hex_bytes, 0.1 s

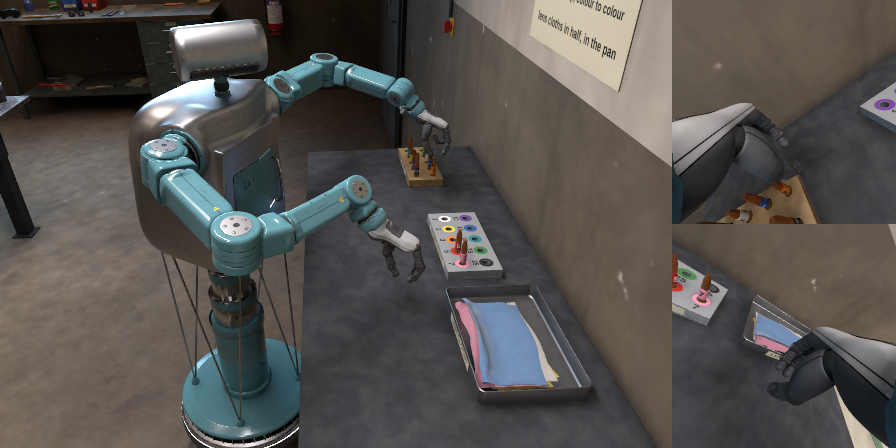R 133 724 959, 7 100 -3, 92 -7 -39, 20, tips 15 29 124, 21 64 125, 4 64 125. L 306 702 1569, 8 98 -18, -100 7 -3, 15, tips 15 -25 125, 15 -68 125, 7 -43 74. Base. Camera 846, -1 52 85, 100 3 0

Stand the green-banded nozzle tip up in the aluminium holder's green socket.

800800800800800800C948008008008008008008008008006E07F27CC80A77A7FAD65800800800800800800800800800800800800
